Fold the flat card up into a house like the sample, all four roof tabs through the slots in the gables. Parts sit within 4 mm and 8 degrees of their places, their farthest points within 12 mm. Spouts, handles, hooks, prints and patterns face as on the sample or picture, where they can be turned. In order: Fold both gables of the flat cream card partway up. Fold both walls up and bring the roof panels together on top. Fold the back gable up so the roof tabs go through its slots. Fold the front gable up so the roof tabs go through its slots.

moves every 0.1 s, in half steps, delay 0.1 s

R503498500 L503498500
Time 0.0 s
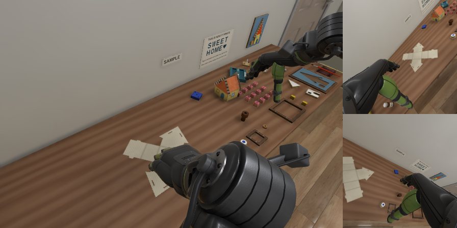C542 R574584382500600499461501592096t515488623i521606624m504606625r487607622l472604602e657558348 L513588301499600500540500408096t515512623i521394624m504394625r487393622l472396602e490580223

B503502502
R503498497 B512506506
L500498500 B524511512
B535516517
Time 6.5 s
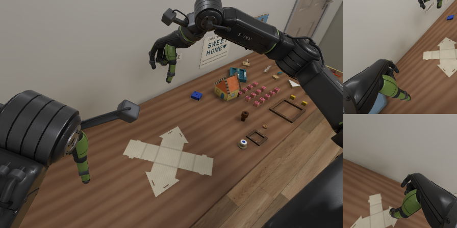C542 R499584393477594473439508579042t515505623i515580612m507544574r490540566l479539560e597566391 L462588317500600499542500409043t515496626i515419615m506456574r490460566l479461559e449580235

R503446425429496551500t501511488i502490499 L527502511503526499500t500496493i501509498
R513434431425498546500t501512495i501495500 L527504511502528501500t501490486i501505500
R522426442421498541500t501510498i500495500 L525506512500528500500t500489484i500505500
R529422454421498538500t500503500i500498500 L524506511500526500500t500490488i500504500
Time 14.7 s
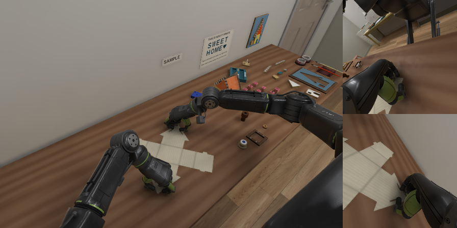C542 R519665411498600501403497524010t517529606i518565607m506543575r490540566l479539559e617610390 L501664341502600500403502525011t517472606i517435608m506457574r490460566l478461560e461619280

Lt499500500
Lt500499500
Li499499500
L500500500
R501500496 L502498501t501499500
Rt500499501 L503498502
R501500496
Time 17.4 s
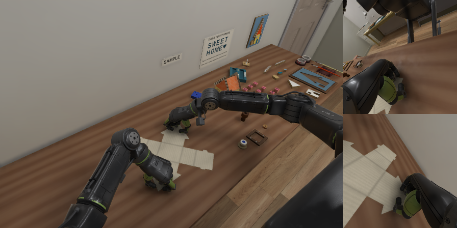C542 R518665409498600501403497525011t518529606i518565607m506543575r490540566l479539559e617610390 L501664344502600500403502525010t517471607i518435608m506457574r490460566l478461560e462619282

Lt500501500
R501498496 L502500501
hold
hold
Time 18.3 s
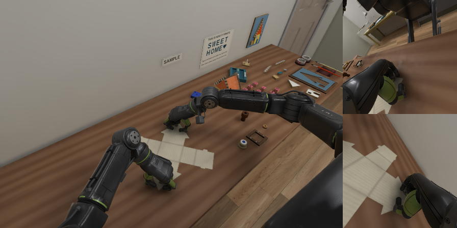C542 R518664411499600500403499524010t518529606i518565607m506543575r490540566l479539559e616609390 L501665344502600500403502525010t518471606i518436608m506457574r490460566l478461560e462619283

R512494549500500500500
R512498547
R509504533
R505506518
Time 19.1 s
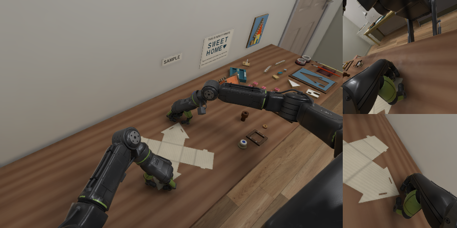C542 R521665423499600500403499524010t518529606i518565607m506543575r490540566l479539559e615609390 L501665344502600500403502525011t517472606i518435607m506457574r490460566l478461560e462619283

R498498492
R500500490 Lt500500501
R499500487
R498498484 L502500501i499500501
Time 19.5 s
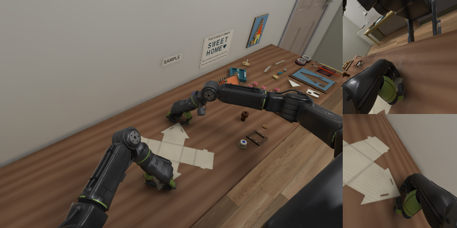C542 R521666421499600500403499524010t517529606i518565607m506543575r490540566l479539559e615609390 L501665344502600500403502525011t517471606i518435607m506457574r490460566l478461560e462619283

R497498486i500500501 Li500500501
R498498489 L502500504
R498500489i500499500
R498500489t501500500 L502500504
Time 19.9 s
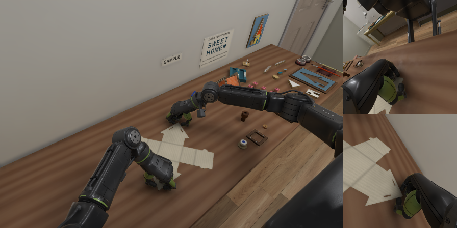C542 R521665419499600500403499524011t516529607i517566608m506543575r490540566l479539559e615609390 L502664345502600499403502525011t518472607i518435608m506457574r490460566l478461560e462619283

hold
Li499500500
Rt503501500i500498500 Lt498499500
hold
R497498493t503502499 L502498504i500501499
R499490494500498500500t502503499i500497499m500500498r500501498l500500499 L502490501500496500500t499497499i500503499m500500498r500500498l501500498
R498478496500496500500m500500497r500500497l500500497 L503478499500492500500m500500497r500500497
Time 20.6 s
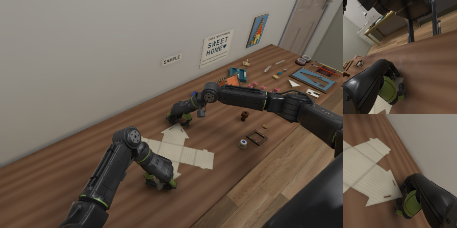C542 R520665419499600500403499524012t515528607i517566608m506543575r490540566l479539559e615609390 L502664345502600499403502525011t518472607i517434608m506457574r490460566l478461560e462619283

R493466496499494502500m500500497 L507466500502492501500m500500497r500500497l501500497
R488458492502492501500m500500497r500500497l501500498 L513460502502492501500m500500497r500500497
R481450485502488501500t501503499m500500497l500501498 L520452506500488500500
R474444478500482500500 L525444512500482500500m500500498r500499498l500499498
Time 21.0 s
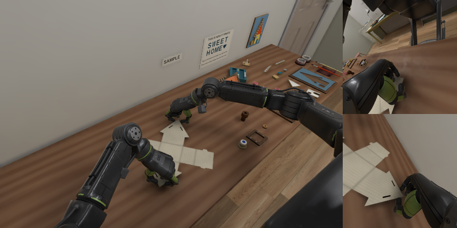C542 R519659419499600500402499520012t516528607i517566608m506543571r490540563l479539557e615607391 L503658345501600500402501520011t518472607i517434608m506457571r490460563l479461557e461618283

R472444466498478499500r499501499 L528442524501478498500
R472444459500476500500t501502499i500499499m500500499e474472506 L529444529501474498500
R475454459500478500500t500502500i500498500m500500505r500500505l501499504 L526454530500476500500t500501501i500500501m500500502r500500502l500501502
R490476476500488500500t500499500m500500505r500500504 L515476517500488500500t500501500i500501500m500500505r500501505l500501504
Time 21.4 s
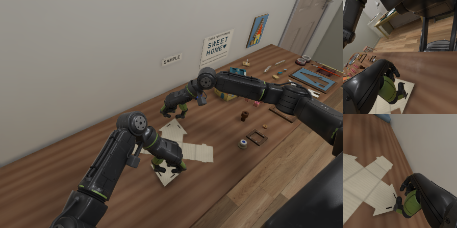C542 R513647412498600500400498504007t517531606i518563607m506543569r490541561l478540555e610602392 L509647350502600500400502503007t518469606i518437607m506457569r490459561l479460555e461615286

R498492492500496500500t500498501i500500501m500500505r500500504 Lt500499499i500502499m500500503r500500502l500500502
Rt501500500i500499500m500500502r500500501l500500501 Lt500498500i500501500m500500503r500500503l500500503
R501498498t500501500i500499500 L501498498500500500500t500498500i500502500m500500501r500500501l500500501
R492504502500492500500i500498499m500501500 L510504490500492500500t500500501i500500501m500500502r500500502
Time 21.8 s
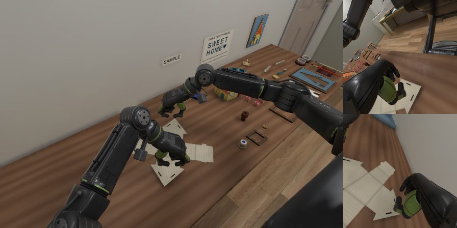C542 R511645409499600500400499498007t518531606i518562608m506543574r490540566l479539559e608601392 L511644352502600500400502498006t518468606i518438607m506457573r490460564l478461558e462614288

R477512509500480500500i500499500 L522512479500480500500t500499500i500501500m500499501
R473524515500476500500t500501500i500498500 L529524469500476500500t500500501
R474536521502478501500t500502499i500498499m500500497r500500498l500500498 L526536465500480500500t500499499i500502499r500500499
R478542521502484501500t500501500i500500501m500499500r500500499l501500500 L521540469501484498500t500499500i500501500r499500500
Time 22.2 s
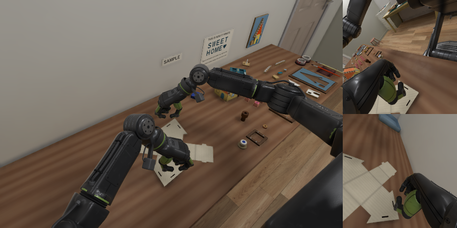C542 R507648411499600499401499486005t518532606i518561608m506544574r490540566l479539559e601602391 L514647349501600500401501486005t517467606i518439608m506456574r490460566l478461559e461617283

R483538515500488500500i500501501m500500501r500500501l500500501 L519538476501488498500
R490522508t500500501 L513526485500492500500
R498508503502498501500
Ri500500499 Lr501500500
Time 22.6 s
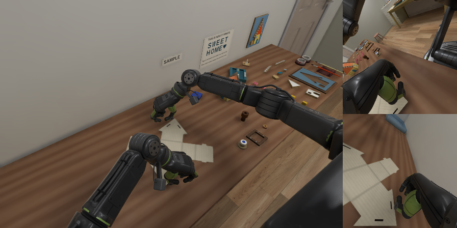C542 R503656414499600499403498477004t518533606i518561608m506544574r490540566l479539560e592605388 L518655344502600500403502477004t518467606i518439608m506456574r490460566l478461559e461621276

hold
Rt500498500i500502500 Lt500503500i500497500
R512498508500508500500t500496500i499504500 L491498499500508500500t500505500i500496500
R525498520500518500500 L478500500500520500500
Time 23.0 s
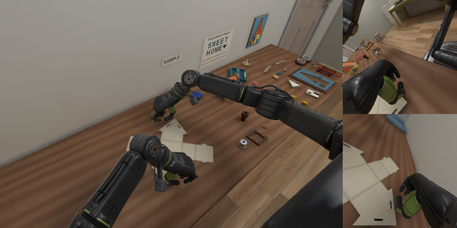C542 R503656415498600500403498477005t518533606i518561608m506544574r490540566l478539560e592605388 L518655343502600500403502476005t517467606i518439608m506456574r490460566l478461559e461621276

R539500531500528500500 L468502500500528500500
R546502536500534500500 L461502497500532500500
R548512540500534500500 L457510495500534500500
R544522542500532500500e540502505 L459522496500532500500
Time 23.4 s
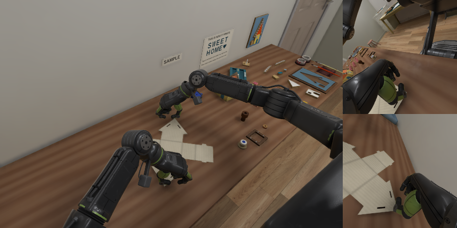C542 R511657421498600500400498496010t518529606i518565608m506544574r490540566l478539560e602606390 L511656343502600500400502496010t517471606i518435608m506456574r491460566l478461559e460620278

R531530526500522500500 L473532501499522502500
R513530499500510500500 L489534509501510503500
R500522478 L500522517
R498506474 L504506522
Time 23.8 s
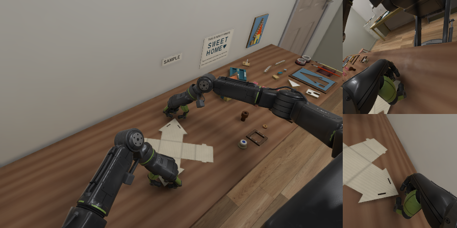C542 R517663426498600500401498513010t518529606i517565608m506544574r490540566l478539560e608607390 L505662344502600500401502512011t518471606i518435608m506456574r491460566l478461559e462620280

R499498480 L503498517
hold
hold
R498488496 L502486501
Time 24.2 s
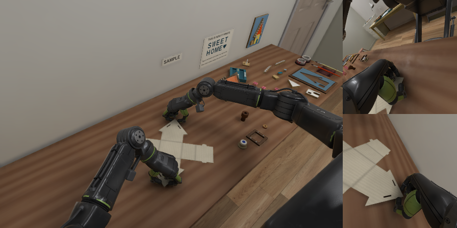C542 R517664423498600500401498513010t517529607i517565608m506544574r490540566l478539560e609608390 L506663347502600500401502513011t518471606i518435608m506456574r491460566l478461559e463620283

R497476493500498500500t501503499i501498499m500500499r500500499l501500499 L503476502500498500500t500497499i500503499m500500499r500500499
R496466492500496500500m500500497r500500497l501500497 L506468502500496500500m500500497r500500497l501500498
R492464487500494500500 L508464503500494500500
R486456478500490500500m500500497r500500497l500500497 L513456506500490500500m500500497r500500497l501500497
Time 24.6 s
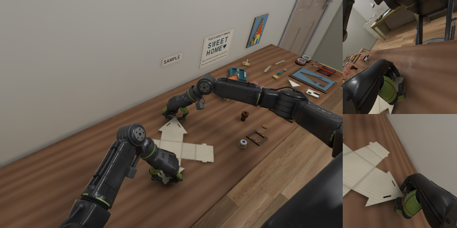C542 R516660422498600500401498512010t517529607i518565608m506544573r490540565l479539559e609607391 L506659348501600500401501511010t518471606i518435608m506456573r491460565l479461559e463619284

R483452469500486500500m500500497r500501497 L519450511500486500500m500500497
R480448458500482500500 L521448519501482498500r499499498l500499498
R479450449500480500500 L522450525501480498500e498478521
R482458449500482500500 L518458527500482500500
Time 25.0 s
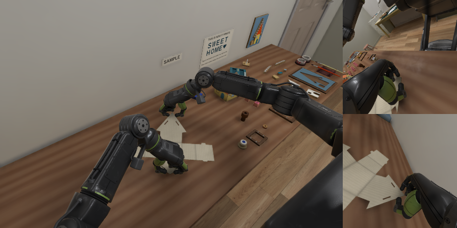C542 R512650416498600500400498502010t517529607i518565607m506544569r490541561l479539556e608603392 L510649350502600500400502501010t518470606i518435608m506456569r490460562l479460556e462616286

R485470458500484500500 L514470522500484500500
R486496485500484500500 L515494496500484500500t500499500m500500499
R482520512500484500500i500498500m500500499l500501499 L518520466500486500500t500498500
R480538523500486500500 L520538456501486498500
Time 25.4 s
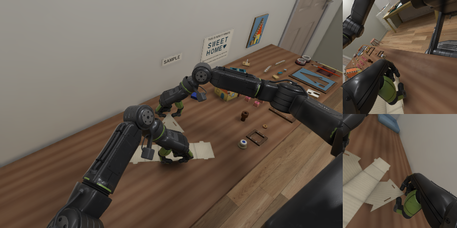C542 R509644409498600500401498488009t517530606i518564607m506544569r490541561l479539556e604601392 L513643354501600500401501488009t517470606i518436608m506456569r490459561l479460555e462614288

R480544523500488500500 L519542457501486498500i500502499
R484544516500490500500 L517542468500490500500
R488538511501492498500 L513536477500492500500
R495522504 L508520488
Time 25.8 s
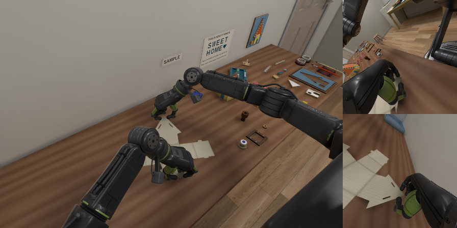C542 R504653414498600499402498479009t517530606i518564607m506544568r490541561l478540555e595604389 L517652345501600500402501479008t518470606i518436607m506456568r490459561l479460555e460619278

hold
R501500498
hold
hold
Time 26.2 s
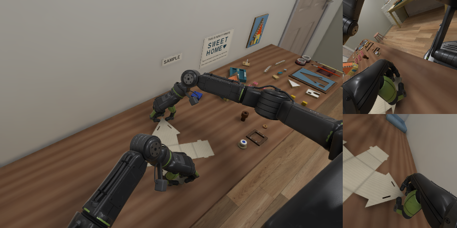C542 R503656415499600500403499477009t517530606i518564607m506544568r490541561l478540555e592605388 L518655344501600501403502477008t518470606i518436607m506456568r490459561l479460555e461621276

R502498501t501502499i500499500 L500498500
R501498503t500501500 L501496498t500499500i500501500
R499494504t500499500i500501500 L502494494t500501500i500499500
R500492507t500496501i500503500 L503492492t500504500i500496500
R500488510t499494501i499506500 L503490488t499507500i499493500m500500501r500500501
